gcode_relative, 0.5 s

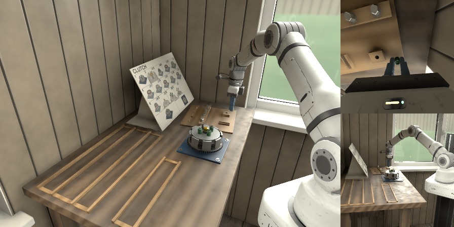R -124 -661 35, 0 -1 -100, -71 -71 0, 15. Base. Camera 540 220 507, -31 -84 -44, -94 34 1

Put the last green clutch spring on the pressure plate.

G91 G1 X59.5 Y42.5 Z54.0 A0.4 B0.0 C-8.4 S0.0
